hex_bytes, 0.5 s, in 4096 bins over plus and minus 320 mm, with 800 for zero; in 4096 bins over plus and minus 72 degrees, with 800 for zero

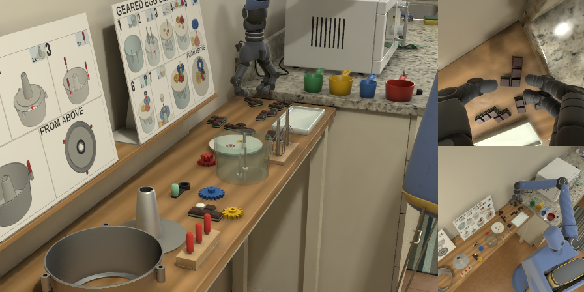R 113 602 2005, 1 100 0, 82 -1 58, 47, tips 0 -36 159, 15 34 160, -15 34 160. Base. Camera 638, 0 36 93, 100 0 0

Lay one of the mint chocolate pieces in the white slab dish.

8058008C7800800800B03800800800800800800800800800800800800
